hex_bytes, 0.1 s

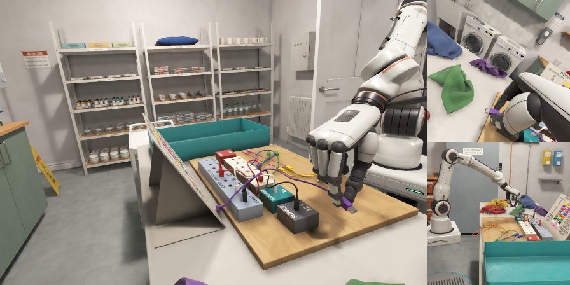R 253 261 428, -5 99 -12, -93 -9 -37, 0, tips 22 52 176, 23 81 178, 9 64 89, -14 61 80, -31 59 72. Base. Camera 388, -2 29 96, 100 6 0

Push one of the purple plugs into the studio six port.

7C68607087D47BD7D8FFF800800800800800800800800800800800800800800800800800800
